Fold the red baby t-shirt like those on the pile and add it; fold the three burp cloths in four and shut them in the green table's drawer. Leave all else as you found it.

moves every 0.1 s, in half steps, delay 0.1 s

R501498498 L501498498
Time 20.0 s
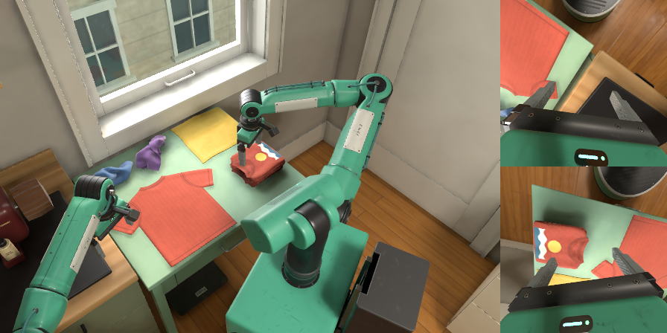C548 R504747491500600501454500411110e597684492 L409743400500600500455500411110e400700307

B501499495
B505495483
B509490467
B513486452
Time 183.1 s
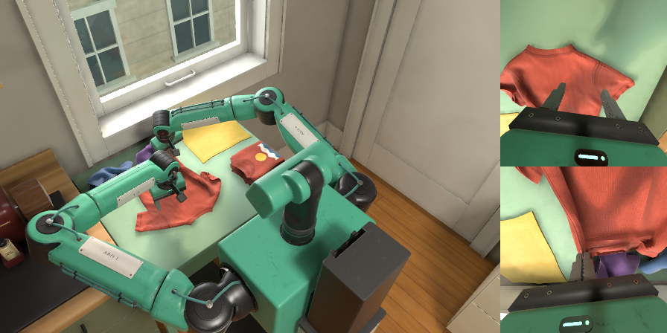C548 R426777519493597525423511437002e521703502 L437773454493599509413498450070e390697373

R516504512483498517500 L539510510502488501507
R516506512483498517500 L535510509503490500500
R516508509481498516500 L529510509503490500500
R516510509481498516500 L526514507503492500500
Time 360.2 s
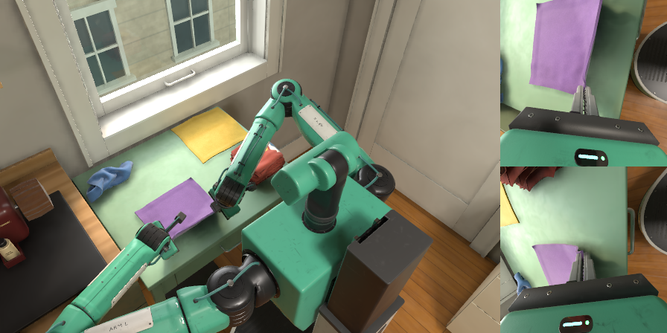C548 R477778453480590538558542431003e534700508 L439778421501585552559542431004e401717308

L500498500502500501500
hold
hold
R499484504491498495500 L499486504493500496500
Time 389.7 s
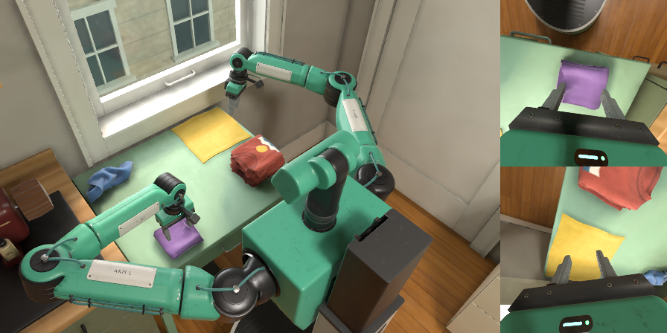C548 R486753556484598486468482407049e580705526 L447771425500600500424500435070e396697349

L470528545500500500470
L470534545
L479532532500500500487
L489534517
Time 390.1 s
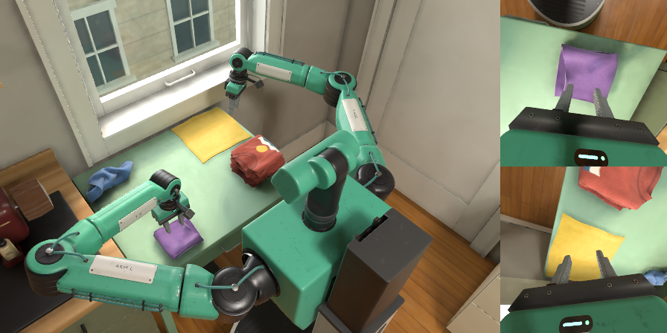C548 R486754556484598486468482407049e580705526 L442777433500600499424500435037e395700354

L495536509502500501497
L498534506
L499526504e501508514
L505514504
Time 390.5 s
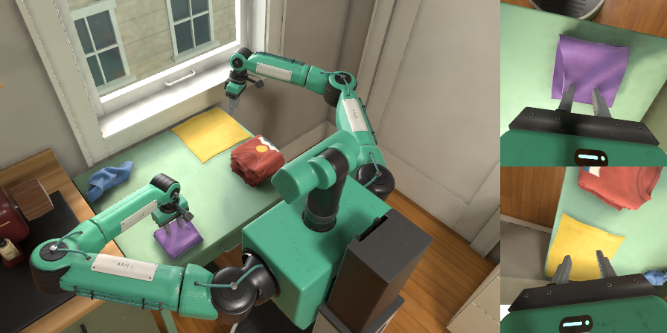C548 R486753556484598486468482407049e580704526 L440785435500600500424500435034e395704357

L509504505
L512504507
L514502509
L517502511
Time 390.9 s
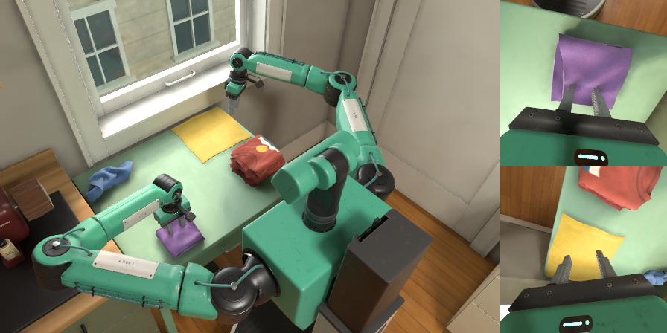C548 R486753556484598486468482407049e580705526 L442786437500600500424500436034e395704360

L518502513
L514502509
hold
hold
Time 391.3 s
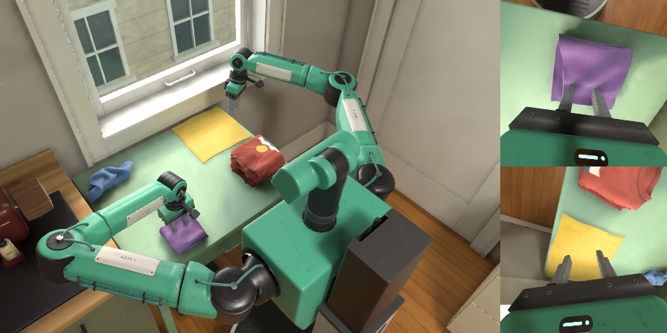C548 R486754556484598486468482407049e580705526 L444786439500600500424499436034e396704364

hold
L503478500501498498497
L503456503501496498500
L502448507500494500500
L502450510500490500500
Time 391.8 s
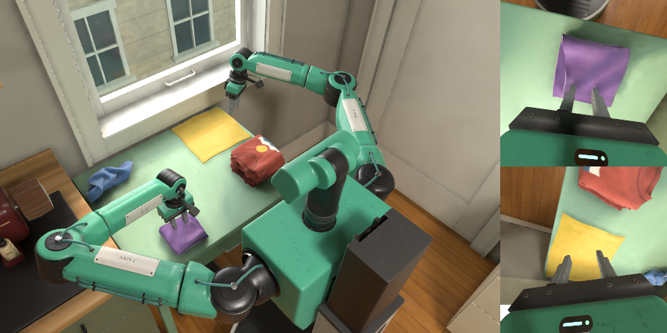C548 R486754556484598486468482407049e580705526 L445781439500600500424500434031e396702363

L503458513500488500500
L503470515500486500500e506482515
L505482525500484500500e506484524
R501500498501498498497 L506488536501480498497
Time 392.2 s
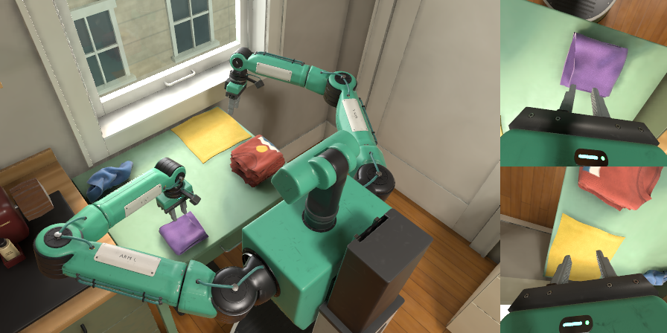C548 R486753556484598486468482407049e580704526 L445773442500600500431500428031e397698364

R504502498501496498500 L506492555501476496500
R504504498502494501500 L509492570501472496500
R504504498502494501500 L509494567503474497500
R503504500500496500500 L509496555503478497500
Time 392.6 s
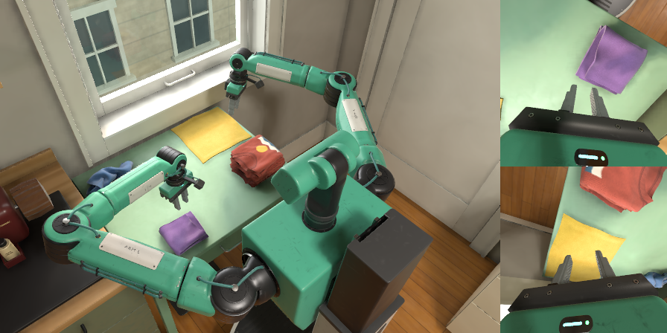C548 R487754556484598487470483406046e581705526 L446771454502600501444502417028e400697374

R503502497500496500500 L507496548503480497500
R503502497502494501497 L504496548503480497500
R504504498503492500500 L506496549501480498500
R504504498503492500500 L507496550501480498500
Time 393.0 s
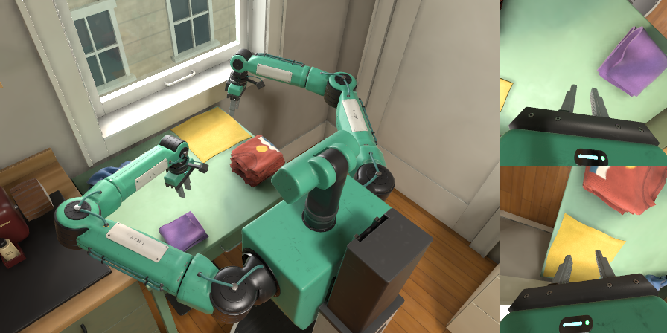C548 R487755556485598487474483405043e581705526 L447770466504600502459504409028e402698383

R504504498502494501500 L508496553503478497500
R504504498500494500500 L506498552503478497500e521500541
R504506498501492498500 L506498549503480497500
R504506498503490500497 L507496548503480497500
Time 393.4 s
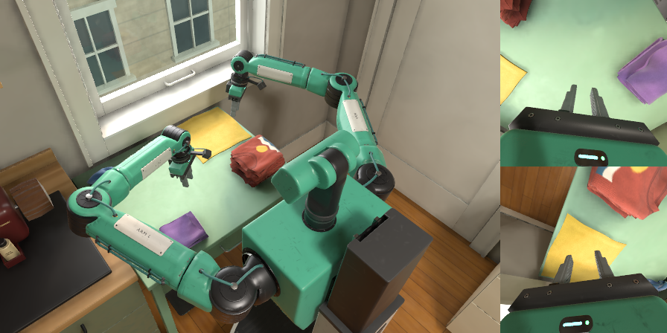C548 R488757556485598487479484404043e581706526 L449770477506600504474505404028e407698392

R504506498502490501500 L508496546501480498500
R506506499502490501500 L507496548501478498500
R508510499503486500500 L508498556501474496500
R510514498504480501496 L510498563501468496500
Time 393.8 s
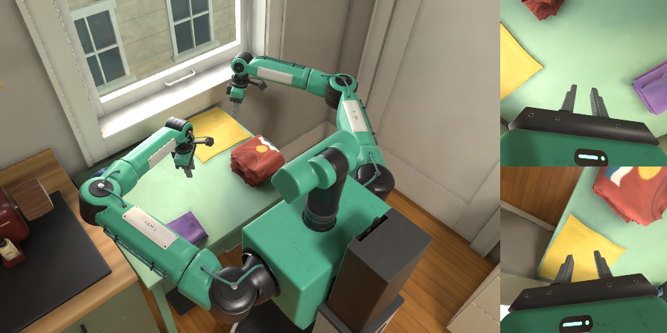C548 R489759557486598487486485402040e582707526 L450770488507600505489506401028e411698400

R508518499504478501500 L510500560500466497500
R510520501504476501500e500508500 L510500553500468497500
R511522499504472501500e500506500 L509504549500470497500
R513522497507472501496 L508506546500470497500
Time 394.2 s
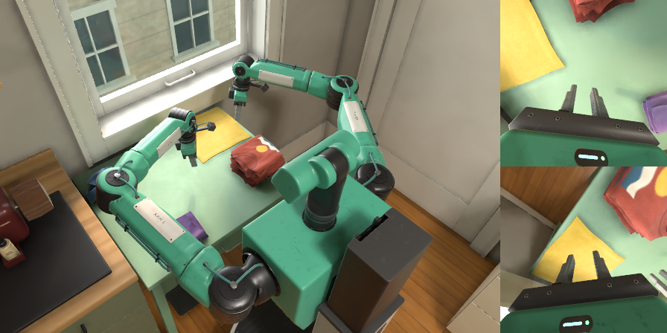C548 R491763557488598488503488401036e583709526 L452770502509599506514505401028e418700410

R513522497507470501500 L508510543500470497500
R513524500504468501500 L508510543500470497500
R514526502506468502500 L508514540500470497500
R514528502507468501496 L507516535500472497500
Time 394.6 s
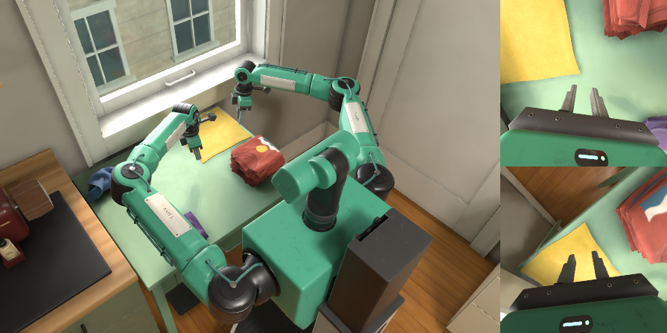C548 R493768557490599489526492404032e585711527 L454772512510599507536503407028e425703418

R514528499507464501500 L507518532500472497500
R514528499507464501500 L505518528500474497500
R514524499504470501500 L505516519500480497500
R511518499504476501500e500504500 L505512512500484497500
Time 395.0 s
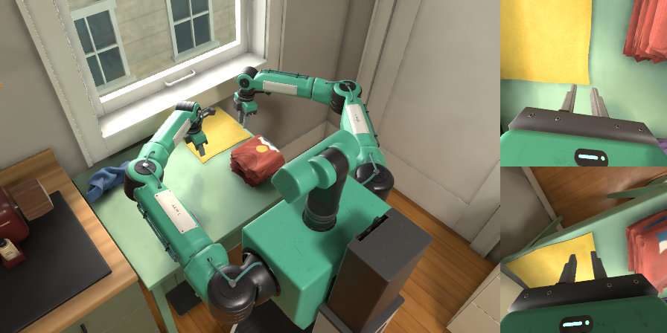C548 R497775558491599492550497413028e588714527 L455777520510599508555501416028e432707424

R508514499504480501500 L504510508500486500500
R507512498504482501497 L502508507500488500500
R504508498503490500500 L502504504
R501500498 L500500500501498498500
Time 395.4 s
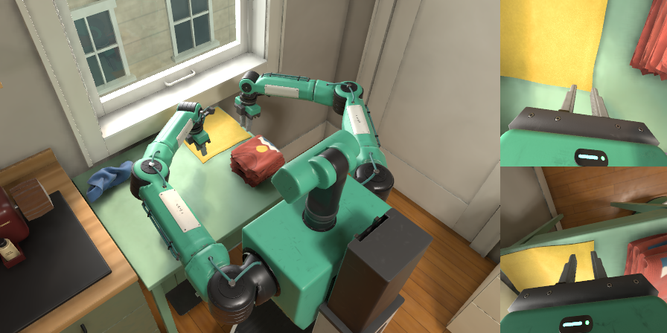C548 R499779558492599493563500423025e589715527 L456780523510599509564500423028e434709426

hold
hold
hold
R500498497
hold
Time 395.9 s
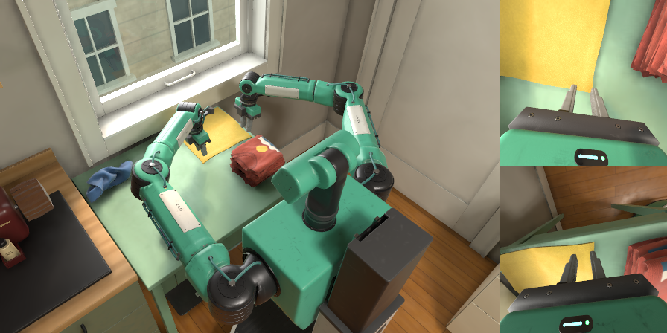C548 R499780558492599493564500423025e589715527 L456780523511599509564500423028e434710426

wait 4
L498496496
hold
hold
hold
R500508497501500498500 L500510497499500502500
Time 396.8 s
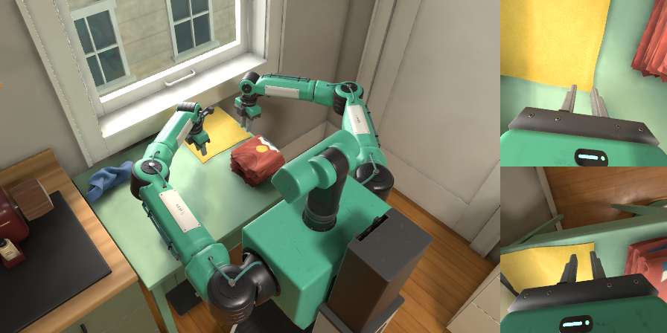C548 R499780558492599493564500423025e589715527 L456780523511599509564500423028e434709426

R498520496503500497500 L498524496497500503500
R497528495503500497500 L498530496496500505500
R498528496503500497500 L498528496
R499524494504500495500 L500526497497500503500
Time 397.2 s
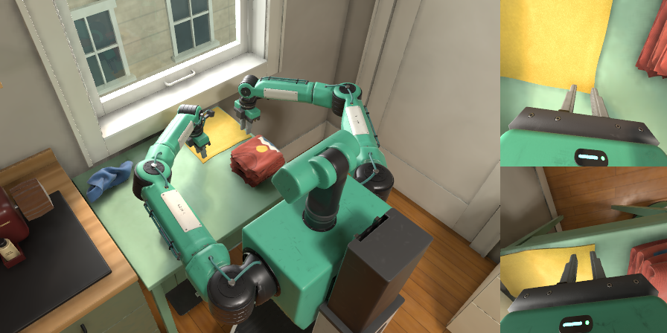C548 R498784558494600494564500423025e588717527 L455784523509599507564500424028e436712427

R499522494 L498524496497500503500
R498514496 L499514494
R500504497501500498500 L498504496500500503497
hold
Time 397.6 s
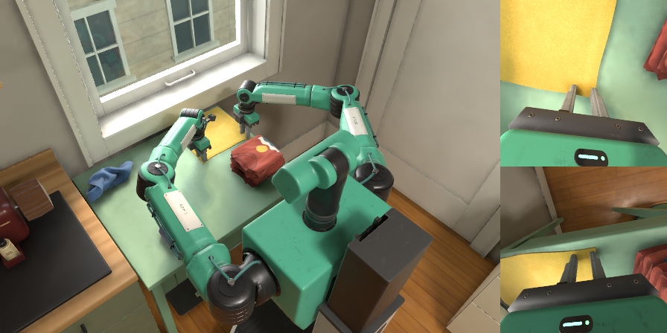C548 R498788557495600496564500423025e587719527 L455788522507600506564500423028e437714428

hold
hold
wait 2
R501504498500500500496 L500504497498500499496
R500504500 L498504499
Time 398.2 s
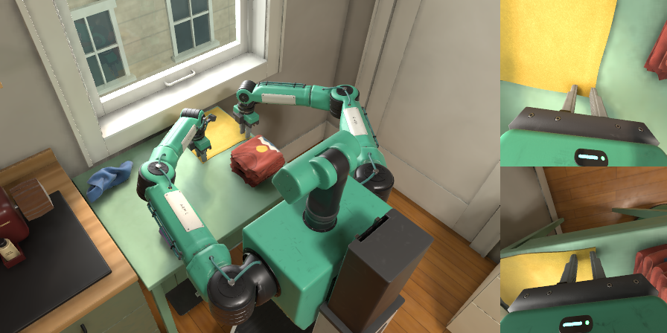C548 R498788557496600497564500423025e587719527 L455789522506600506564501423025e437714429

R499504502500500500494 L497504500500500500495
R496504502 L496504502
R496504502500500500495 L496504502500500500494
R496504502 L496504502
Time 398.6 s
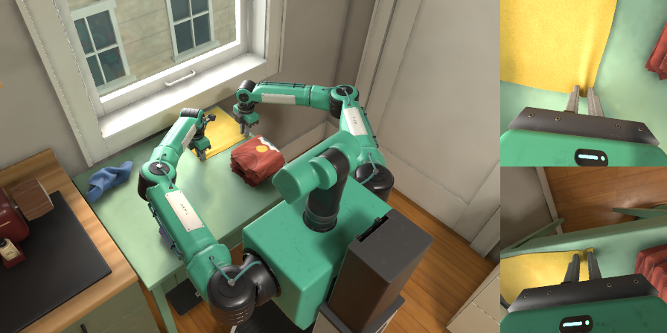C548 R498788558496600497564500423016e586719527 L455788523507600506564500423016e438714429

R497506503500500500494 L496504502500500500495
R496506505500500500495 L495504503500500500495
R497506503 L495504503
R497506503
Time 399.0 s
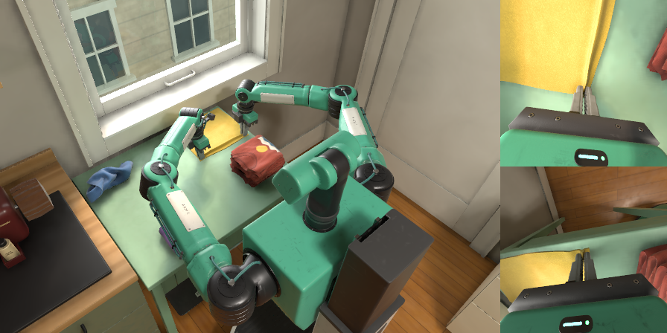C548 R497788559495600497564500423005e585719527 L454788524507600505564500423005e439715430

hold
L498504499500500500490
hold
hold
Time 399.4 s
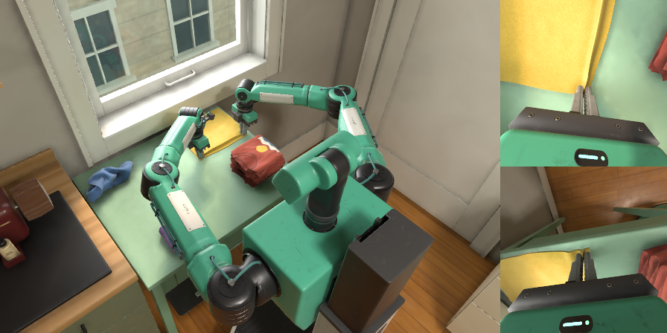C548 R497788559496600496564500423005e584719527 L454788524507600505564500423004e440715430

R501490498 L497490497
R500474500e497484500 L495472496
R498454499503500500500 L495452493504500501500
R497436495506500502500 L495436491505500504500
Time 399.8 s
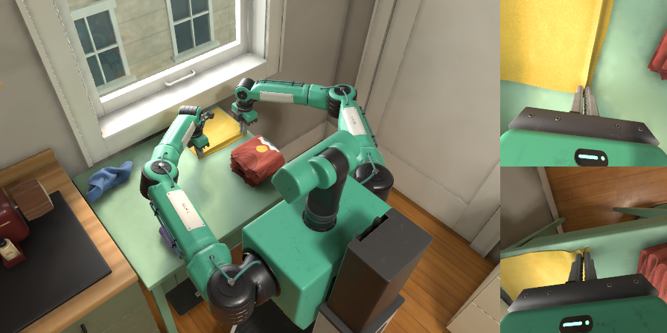C548 R496786560496600496564500423005e585718527 L453786525507600505564500423004e439714430

R494424492506500505500 L491422492506500505500e492450491
R492418494508500506500 L491418492508500506500
R488416493509500508500 L486418491509498508500
R486418488508500506500 L485420487508498506500
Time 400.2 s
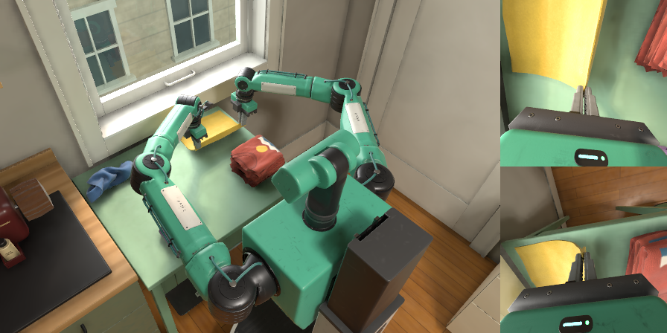C548 R495771559492600501564506424005e587711527 L452771524503599510564506423004e435703426

R482420485508500506500 L480420483506500505500
R477420478507500504500e485464496 L477420478506500505500
R469422472507500504500e475464495 L469422469506500505500
R461424465506500505500e471466494 L461424462506500505500
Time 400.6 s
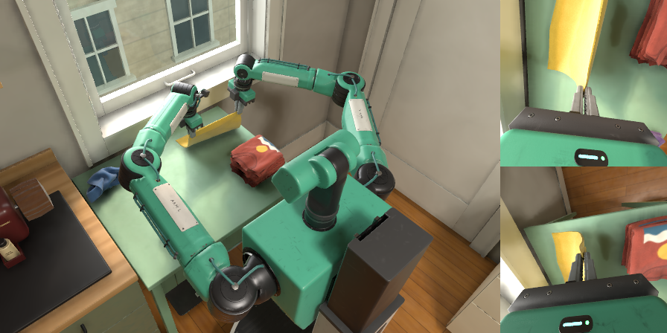C548 R491754556488599506564513424005e587704526 L448754521499599516564513424004e431692420

R457432461e462466492 L455432460
R455442457502500501500e458470491 L454444459500500503500
R453454453e452480492 L450454453
R451462449e445482491 L450460448
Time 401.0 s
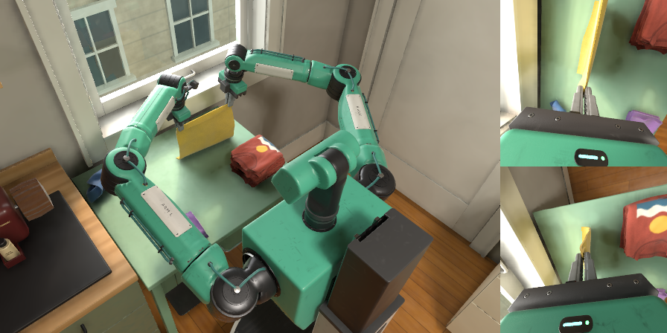C548 R482739548485598509563517424005e581696524 L439740513496598518564517425004e424684410

R449468442500500497500 L448466441498500499500
R448472438 L446470434497500497500
R449478436497500497500 L449478434497500497500
R450484438497500497500 L450486438497500497500
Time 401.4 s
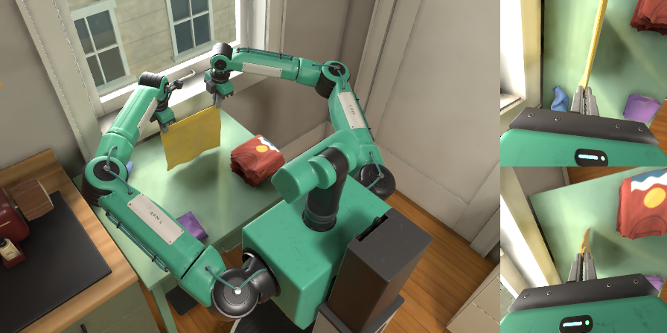C548 R470732536486599509563516424005e570692522 L427732501497598518564516425004e416680398

R453490440e444488482 L452492439
R455494442498500499500e446488481 L451494441498500499500
R455496442e446494481 L452496442498500499500
R454498443498500499500e443498478 L452496442496500499500
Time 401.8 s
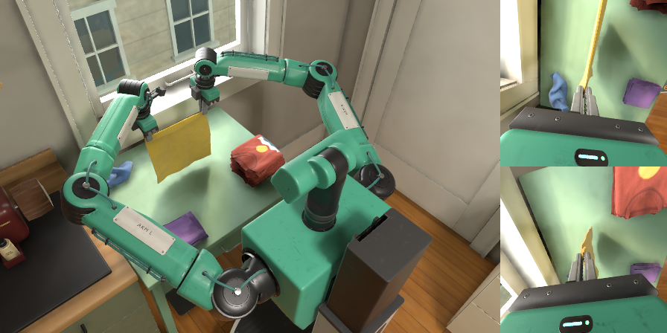C548 R460730523488599507564513424005e559689518 L417730488499599516564513424004e409681386

R455498444498500499500e444498477 L455496442
R458498447498500499500e447500476 L458498444
R464498452498500499500e451500477 L463498451498500499500
R471498457e460500479 L471496457
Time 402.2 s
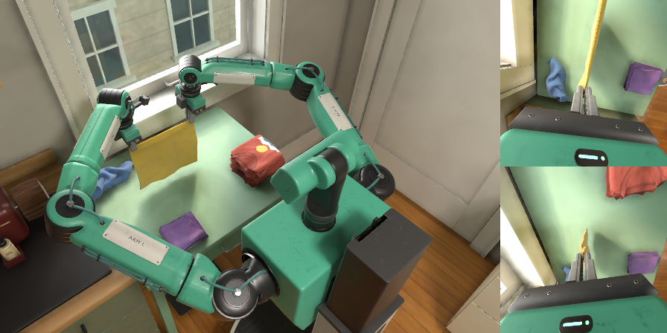C548 R449729511489599506564512424005e548688513 L406730476499599515564512424004e404682374

R480500468e469500484 L479496466
R491500477 L488498477
R499504486 L496504486
R504510493 L502508491
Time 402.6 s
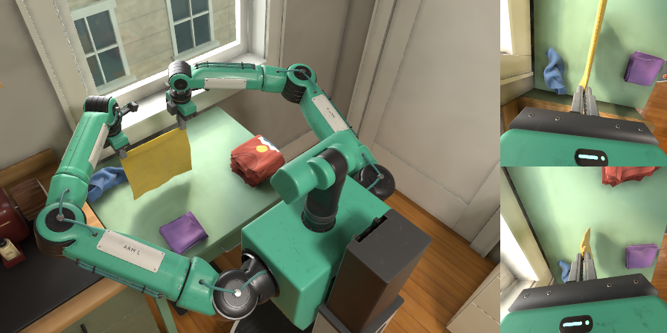C548 R444729504489599505564511424005e542687510 L401730468500599514564511424004e402683367

R505518497 L504516493e499502502
R507524495 L506522492
R515528489502500501500 L514526486502500501500
R522532480503500503500 L519530477505500504500
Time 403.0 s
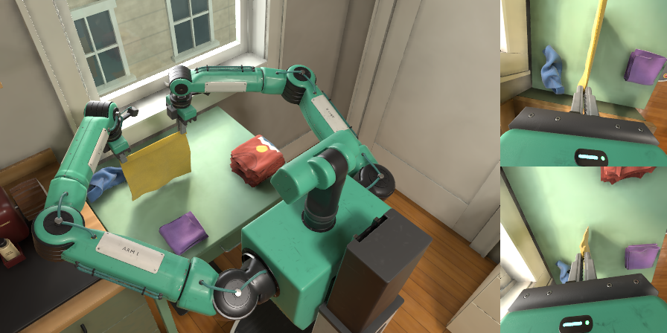C548 R444733502489599505564511424005e542689511 L401733467500599514564511424004e401683365

R530534470506500505500 L526534469508500506500
R535540464508500506500 L531540463506500508500
R535544464508500506500e527508515 L532544462506500508500
R536548463508500506500e521510512 L533548460508498506500
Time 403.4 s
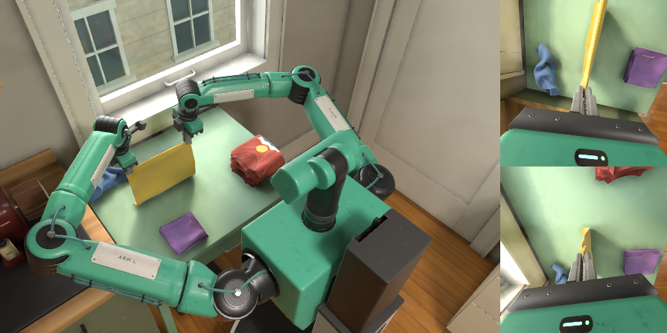C548 R449741496485599509563516424005e547692514 L406741461496598518563516424004e399686358

R538550461508500506500e517516511 L533550460508498506500
R539554460507500504500 L535552459508500506500
R540556458508500506500 L539556457506500508500
R542554456508500506500 L538554454506500508500
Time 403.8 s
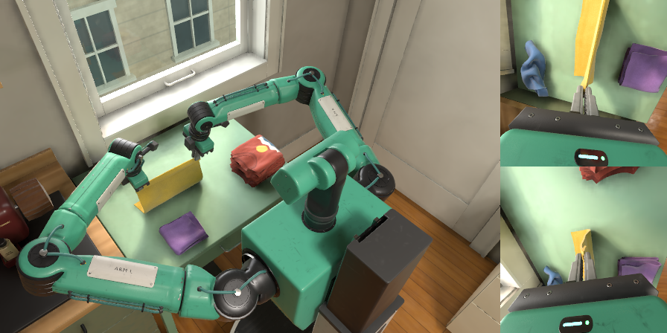C548 R456752487481597515563524426005e552694517 L414752452492597524563524426004e397690348

R543554458506500505500 L538552454508500506500e497518469
R540550458506500505500 L537550455506500505500
R536544463506500502500 L533544460503500505500
R534538466506500502500e494510501 L529538465503500505500
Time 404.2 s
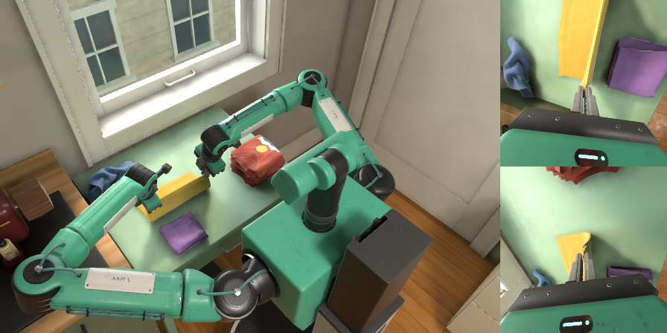C548 R464764478476595519561531427005e554699519 L422764443488595529561530427004e396695341

R531534469e493510499 L527532468505500504500
R527528473503500503500e496508499 L524526471503498503500
R517516486e497510500 L515516482
R508504496e498502499
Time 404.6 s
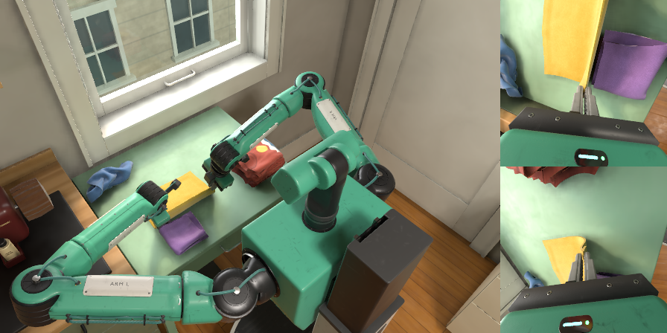C548 R470771471474594522561534428005e553701519 L428771436486594532561534428004e396698337

Re498500499
hold
hold
hold
